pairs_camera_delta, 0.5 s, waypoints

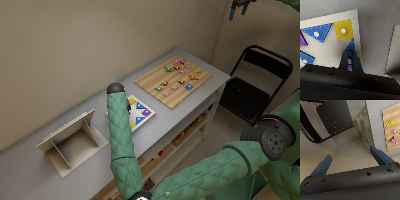R 552 -535 1276, 1 66 75, -81 44 -38, 110. L -155 100 1084, 1 66 75, -92 30 -25, 11. Camera 912, -1 -66 -75

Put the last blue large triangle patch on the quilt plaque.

R: position x=+0 y=+0 z=+0 rotation rx=+0.0 ry=-0.1 rz=+0.0 | L: position x=+0 y=+0 z=+0 rotation rx=+0.0 ry=-0.3 rz=+0.3 grip=+15
